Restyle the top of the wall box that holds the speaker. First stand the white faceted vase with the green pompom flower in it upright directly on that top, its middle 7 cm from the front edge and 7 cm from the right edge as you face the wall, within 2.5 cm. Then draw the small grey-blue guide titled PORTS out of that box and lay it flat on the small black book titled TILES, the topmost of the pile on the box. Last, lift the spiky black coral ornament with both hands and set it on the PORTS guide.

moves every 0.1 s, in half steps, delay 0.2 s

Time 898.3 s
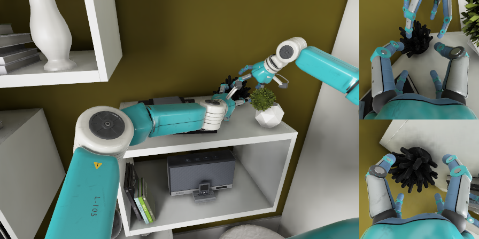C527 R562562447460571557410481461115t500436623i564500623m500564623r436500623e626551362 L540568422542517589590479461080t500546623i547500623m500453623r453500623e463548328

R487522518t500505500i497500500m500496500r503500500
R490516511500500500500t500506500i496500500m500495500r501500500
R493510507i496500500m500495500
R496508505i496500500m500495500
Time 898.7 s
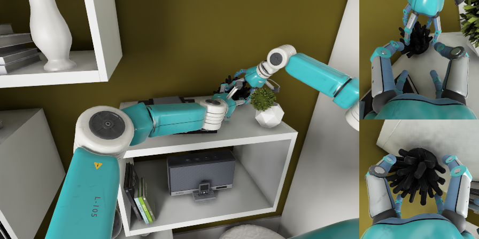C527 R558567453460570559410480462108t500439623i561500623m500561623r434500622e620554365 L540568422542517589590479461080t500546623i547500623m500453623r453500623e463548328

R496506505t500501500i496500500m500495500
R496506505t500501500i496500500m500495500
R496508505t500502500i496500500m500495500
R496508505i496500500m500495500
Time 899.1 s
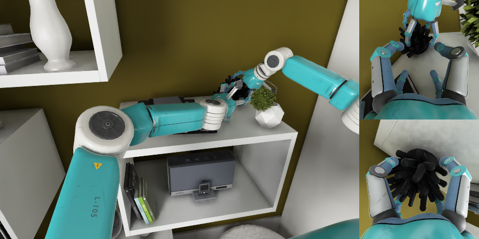C527 R557569454460570559410480462100t500442623i557500623m500556623r432500622e618555366 L540568422542516589590479461080t500546623i547500623m500453623r453500623e463548328

R494510506t500502500i496500500m500495500
R494510506t500502500i496500500m500495500
R496512505t500502500i495500500m500494500
R496514505t500497500i495500500
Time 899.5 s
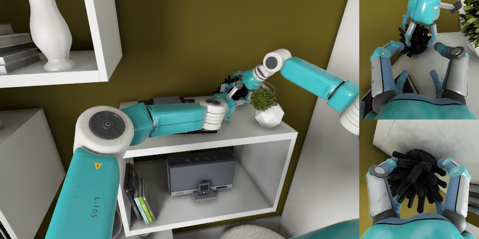C527 R557570455460569560410480462094t500444623i552500623m500551623r429500621e617556367 L540568422542516589590479461080t500546623i547500623m500453623r453500623e463548328

R494514506t500497500i495500500m500494501
Ri495500500
Ri495500500m500495500
R498514504i495500500m500495500
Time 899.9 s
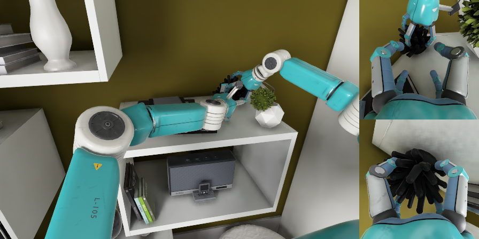C527 R556570455460569560410480462089t500443623i547500623m500546623r429500621e616556367 L540568421542516589590479461080t500546623i547500623m500453623r453500623e463548328

Ri495500500m500495500
Ri495500500m500501500
Ri495500500m500501500
Ri495500500
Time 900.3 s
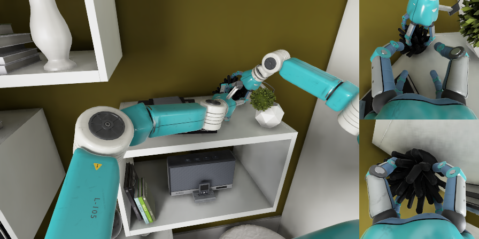C527 R556570456460569560410480462087t500443623i541500623m500544623r429500621e616556367 L540568421542516589590479461080t500546623i547500623m500453623r453500623e463548328

Ri495500500
Ri495500500
Ri495500500
R498512501t500506500i494500499m500494500r513500504
R498506489497496499500t500509500i491500498m500490499r517500505
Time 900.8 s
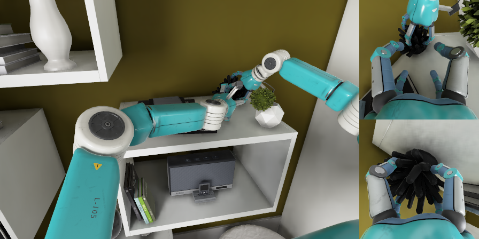C527 R556570456460569560410481462087t500444623i536500624m500544623r429500621e616556367 L540568421542516589590479461080t500546623i547500623m500453623r453500623e463548328

R498500475500490500500
R496500464500488500500t500508500i491500497m500490498r518500504
R498500461497488499500t500508500i489500497m500489498r519500504
R498500461497488499500t500508500i488500497m500487498r520500504
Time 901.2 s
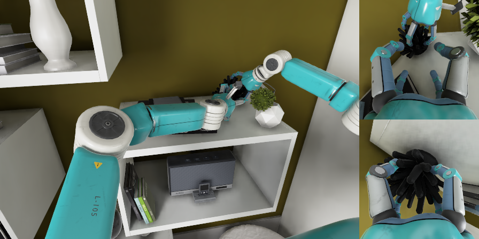C527 R556570452457568559412481457082t500447623i535500623m500543623r430500621e621556366 L540568422542517589590479461080t500546623i547500623m500453623r453500623e463548328

R500500462497488499500t500509500i486500496m500486498r522500504
R501500464497488499500t500508500i485500496m500485497r523500504
R498500463496488500500t500508500i484500495m500483497r525500504
R498500463496488500500t500508499i482500494m500482496r526500504e523496488
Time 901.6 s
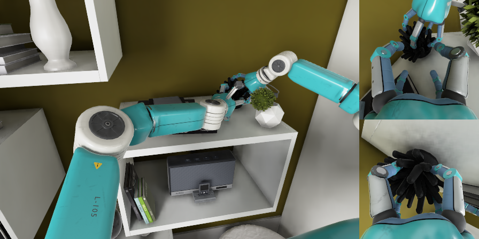C527 R556570446453568556415481451077t500452623i535500623m500542623r431500621e626557364 L540568422542517589590479461080t500546623i547500623m500453623r453500623e463548328

R499500465497490499500i481500494m500481496r528500504
R499502477497494499500t500508500i479500494m500479496r530500504
Rt500509500i478500493m500478495r531500504
Rt500510499i477500492m500477494r533500503
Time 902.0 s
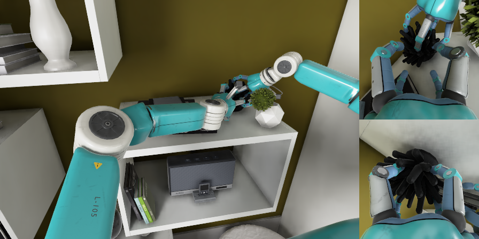C527 R555570439449568552419481445073t500454623i534500623m500541623r431500621e631556362 L540568422542516589590479461080t500546623i547500623m500453623r453500623e463548328

Rt500511499i476500491m500475493r535500503
Rt500511499i474500490m500474493r536500503
Rt500512498i473500489m500473492r538500502 Le496510505
Rt500513498i472500488m500472491r539500502 Le486530511
Rt500514498i471500488m500470491r541501502 Le484542515
Rt500515498i470501487m500469490r542501501 Le484550515
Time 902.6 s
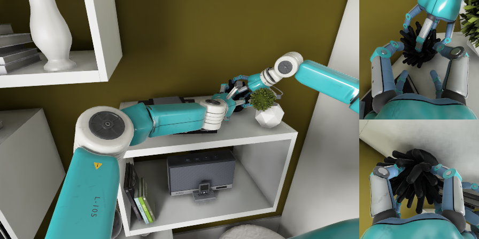C527 R555570439449568552419482445072t500456623i534500623m500541623r432500621e631556362 L540568422542517589590479461080t500546623i547500623m500453623r453500623e462550329

Ri469501486m500468489r544501501 L500496500e486552516
Rt500516497i468501485m500467488r545501500 Le491554515
Rt500517497i467501485m500466488r547501500 L500496504501500502500t500504500i504500500m500496500r496500500e495548510
R496502498t500518496i466501484m500465487r548501499 L502498518497504507500e514518507
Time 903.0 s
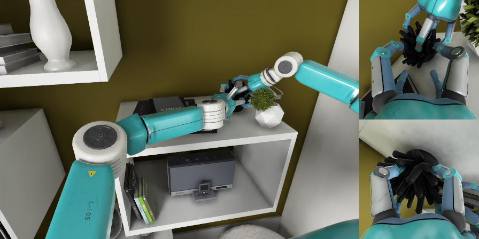C527 R555570439449568552419481444071t500456623i534500623m500541623r432500621e631556362 L540568422542517589590479461080t500546623i547500623m500453623r453500623e459561332

R489502498t500519496i465501483m500464486r548501499 L506496532494508509500i503500500
R486502497 L509496540494508509500
R488500496i465501483r548501499 L510496538495506508500
R491500497i465501483r548501499 L513500535
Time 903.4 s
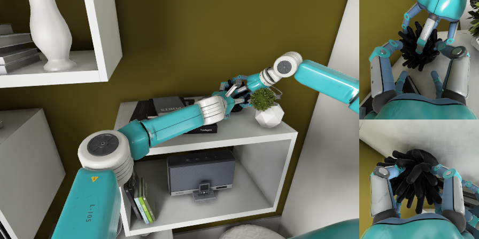C527 R554570438449568552419481445070t500457623i533500623m500540623r432500621e631556362 L540568426544521587589482459087t500550623i550500624m500450624r450500624e462562333

Ri465501483r548502499 L516504528
Ri465501483r548502499 L512504523
Ri465502483r548502499 L510502520t500495500i497500500m500504500r503500500
Ri466502483r548502499 L511502514500502500500t500494500i496500500m500500501r504500500
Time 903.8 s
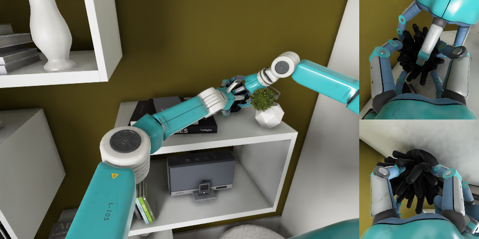C527 R553570438449568552418482445070t500457623i533500623m500540623r432500621e630556363 L543569434545524586589484457088t500550623i550500624m500449623r450500623e473561333

R496500493i466502483r547502499 L510502508i496500500m500499501r504500500
Ri466502483r547502499 Lt500496500i496500500m500499501r504500500
Ri466502483r547502499 Lt500496500i495500500m500501500r505500500
Ri466502483r547502499 Lt500496500i495500500m500501500
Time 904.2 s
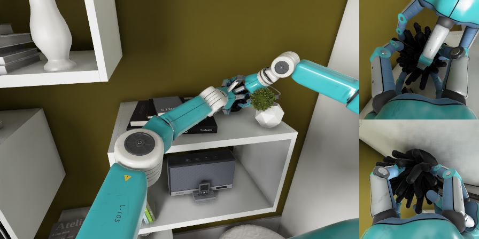C527 R553570439450569553418482446070t500456623i533500623m500539623r433500621e630556363 L544569437545525586589484458085t500545623i547500623m500447623r453500623e477563333

Ri466502483r547502499 Lt500501500i495500500m500501500r505500500
Ri466502483r547502499 Li495500500m500501500r505500500
Ri466502483r547502499 Li495500500r505500500
Ri466502483r547502499 Li495500500r505500500
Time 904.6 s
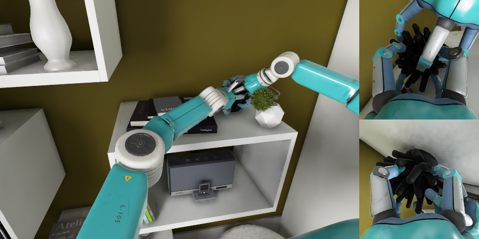C527 R553570439450568553418482445070t500456623i533500623m500539623r433500621e630556363 L544569436546525585589484457085t500543623i541500624m500444623r455500623e477563333

Ri466502483r547502499 Li499500500r505500500
Ri466502483r547502499 Lr505500500
Ri466502483r547502499
Ri466502483r547502499 Lt500494499i490500498m500510501r508500499
Ri466502484m500466487r547502500 Lt500484497i476500493m500526499r523500495
Ri466502484r547502500 Lt500475493i464500485m500540493r535500488
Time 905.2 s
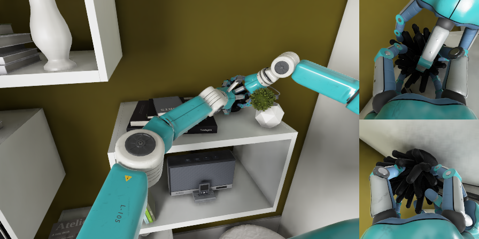C527 R553570439449568553418482445070t500456623i533500623m500539623r433500621e630556363 L544569436546525585589483457087t500544623i539500624m500444623r458500623e477563333

R497496495i466502483r547502499 L502494499t500476493i463500483m500542491r536500486
R491476494498498501500i466502483r547502499 L497474495500500500500t500479494i462500483m500542491
R485450491500496500500i466502483r547502499 L489452490t500481495m500542490r536500486
R479434485i466502483r547503499 L481436486502500499500
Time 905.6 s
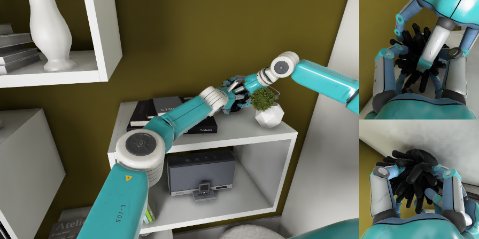C527 R552569439450569552418481446070t500456623i533500623m500539623r433500621e629555363 L544569437545526586589483458076t500536621i537500623m500447623r461500622e477562333

R474436481501494502500i466502483r547503499 L478438481502498499500i463499484r536499486
R467444478501490502500i466502483r547503499 L470444476503496501500
R456450476500488500500i466502483r547503499 L461452473503494501500
R440458470500484500500i466502483r547503499 L445460466502490499500i463499484r536499486
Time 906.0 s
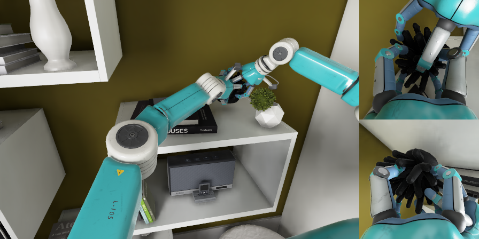C527 R547557436448568551420482443070t500456623i533500623m500539623r433500621e623550363 L539557434542526587591484461076t500536622i537500623m500447623r461500622e473555331

R429464463500480500500i466502483r547503499 L433466458502486499500i464499484m500540491r536499486
R424468459500478500500i466502483r547503499e451482501 L429470453502484499500i463498484m500541490r536498486
R424470459501480502500i466502483r547503499 L430474454502486499500i463498484r536498486
R425476460501482502500i466502483r547503499 L429478455503488501500i463498484r536498486
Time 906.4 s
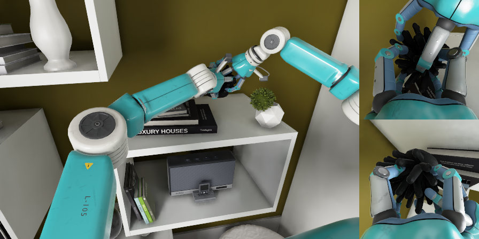C527 R533550430443569545427482435070t500456623i533500623m500539623r433500621e613546363 L525550427532526591594483472076t500536622i537500623m500447623r461500622e458547327

R420482461500482500500i466502483r547503499 L427484457503488501500i464498484m501541490r536498486
R419486459500482500500i466502483r547503499 L424490456502488499500i464498484m501541490r536498486e432484468
R419492459500484500500i466502483r547503499 L424494456500490500500t500482495i464497484m501540491r536497486
R421494458501484502500i466502483r547503499 L426496455500490500500i464497484m501541490r536497486
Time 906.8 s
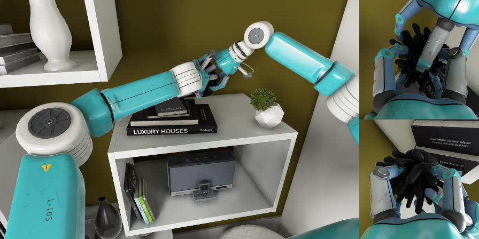C527 R516547422438569538434482427070t500456623i533500623m500539623r433500621e601544363 L509547418521525594597483483076t500536622i537500623m500447623r461500622e443543321

R422498460499486503500i466502483r547503499e446496494 L426500455503490501500i464497484m501541490r536497486
R426500462498486501500i466503484r547503499 L431504459503492501500i464497484m501541490r535497486
R436502467500488500500i466503484r547503499 L440506465500494500500i463497484m501541490r536497486
R459506477i466503483r547503499 L461510475i463497484m501541490r535497486
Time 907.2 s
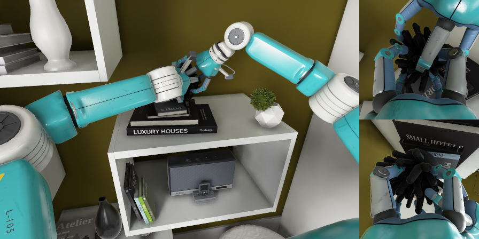C527 R499548414435569533441482421070t500456623i533500623m500539623r433500621e589543362 L492547410513525596598483491076t500536622i537500623m500447623r461500622e430542313

R479512485501494502500i466503483r547503499 L481516486503500501500i464496484m501541490r535496486
R493516493i466503483r547503499 L496520493i464496484m501541490r535496486
R500514496i466503483r547503499 L500518496i464496484m501541490r535496486
R501506494i466503484r547503499 L501510494500502500500i464496484m501541490r535496486
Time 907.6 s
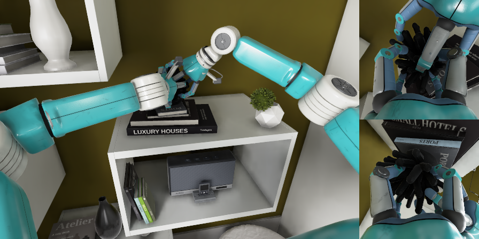C527 R493551411434568531444482419070t500456623i533500623m500539623r433500621e586545362 L486550406510525596598483494076t500536622i537500623m500447623r461500622e425543310

Ri466503484m501465486r547503499 L501504494i463496484m501541490r535496486
Ri466503484r547503499 Li463496484m502541490r535496486
Ri466503484r547503499 Li463496484m502541490r535496486
R501500497t500514498i473502489m500473491r536503502 L502502499t500487497i471498490m501532495r527498491
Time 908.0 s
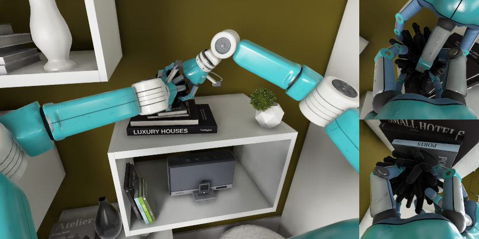C527 R493552411434568531444483419070t500456623i533500623m500540623r433500621e586546363 L486552406510525596598483494076t500536622i538500623m500447623r461500622e424544310

R501498497t500505500i490501498m500490499r512501503 L501500497500502500500t500495499i489499498m500511500r510499498
R501496497500500500500t500499500i501500500m500501500r499500500 L501498497500500500500t500501500i501500500m500499500r499500500
R501496497t500498500i502500500m500502500r498500501 L500496496t500502500i502500500m500498500r498500500
R502496496t500497500i502500500m500503500r498500501 Lt500502500i503500500m500498500r497500500
R504494495t500496500i503500500m500504500r498500501 L500496493t500503500i503500500m500497500r496500500
R504492495t500486499i521500499m500519499r496500501 L499494491t500513501i513500500m500490500r487500500
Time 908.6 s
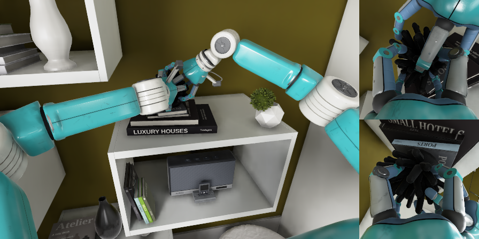C527 R493552410434568531444482419074t500454623i536500623m500541623r428500621e586545362 L486551406509525596598484495082t500540622i540500623m500444623r459500622e424544310

R507490496t500474498i532500499m500531498r497500502 L498492489t500515501m500492500
R508490495t500473497i529500500m500534496r500500502 L500492488t500511501m500495500r492500501
R507490493t500489500m500522497 L500494486t500503500i503500500
R510488494i506500499m500503500r503500501 L500494486t500499500
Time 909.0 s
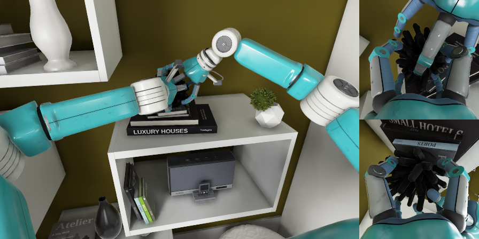C527 R494551410434568531444482419125t500430622i564500624m500569623r424500622e587545362 L486551404510525596598484495104t500554623i552500623m500437624r447500623e423543309

R512486492m500494502 L500492481t500498500m500502500
R515482490t500502501 L499490477m500505500r501500500e493488485
R519478488 L497488473m500506500
R522474486 L497488466m500507500
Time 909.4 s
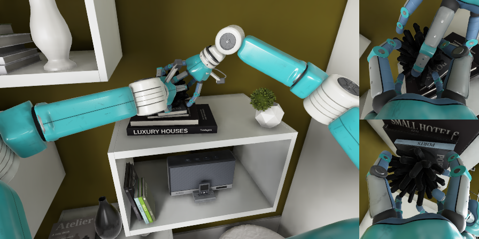C527 R496549409434568531444483419126t500429623i570500623m500572622r427500623e589544362 L486550401510525596598483494102t500553623i553500623m500438623r447500623e423543308

R525472484 L497486454m500506500
R530468483r502500500 L495484444
R533464481r503500500e527480490 L494482439
R535462480 L497480440
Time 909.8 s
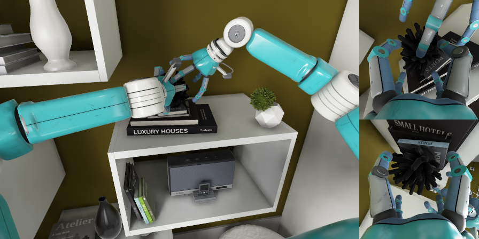C527 R501543406434568531444483419126t500430623i570500623m500570623r428500623e594541362 L485547392510525596598483495094t500553623i553500623m500446623r447500623e419540302

R529468482 L498484452
R520476490 L497488466
R509486496 L498494482
hold
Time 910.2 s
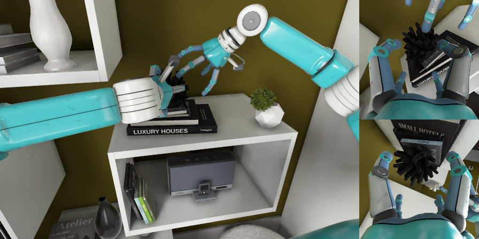C527 R507537403434568531444483419126t500430623i570500623m500570623r430500623e598538360 L484545383510525596598483494093t500553623i553500623m500447623r447500623e416538297

hold
hold
hold
hold
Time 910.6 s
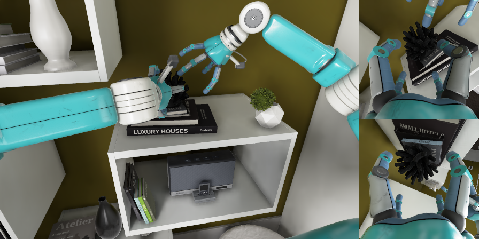C527 R508536404434568531444483419126t500430623i570500623m500570623r430500623e599538360 L484544382510525596598483495093t500553623i553500623m500447623r447500623e415538296

R501498497
hold
hold
hold
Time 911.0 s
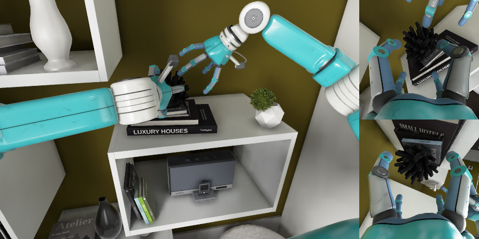C527 R508536403434568531444483419126t500430623i570500623m500570623r430500623e599538360 L484544382510525596598483495093t500553623i553500623m500447623r447500623e416538296

hold
hold
hold
hold
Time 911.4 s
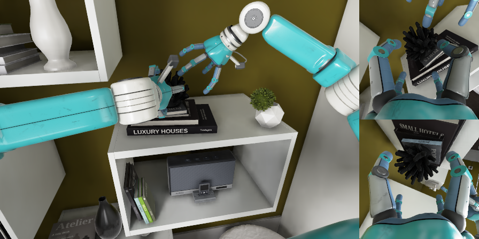C527 R508536403434568531444483419126t500430623i570500623m500570623r430500623e599538360 L484544382510525596598483495093t500553623i553500623m500447623r447500623e416538296

done
